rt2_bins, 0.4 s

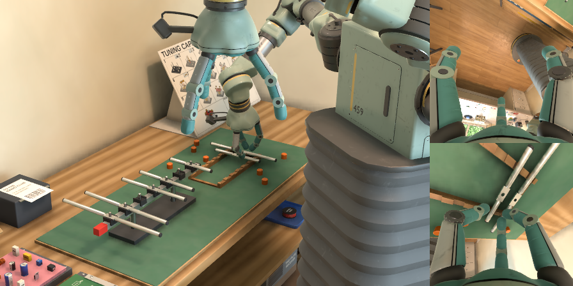R 94 -598 62, -26 -19 -95, -77 -55 32, 19, tips 0 -32 147, 9 6 147, -9 6 147. L 525 226 535, 0 0 -100, 0 -100 0, 142, tips 0 82 147, 71 -41 147, -71 -41 147. Base. Camera 911 1122 906, -35 -85 -40, -92 38 1

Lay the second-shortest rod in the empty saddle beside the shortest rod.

0 127 127 126 128 128 128 228 128 130 128 128 128 128 128 128 128 128 128 128 128 128 128 0 128 128 128 128 128 128 128 128 128 128 128 128
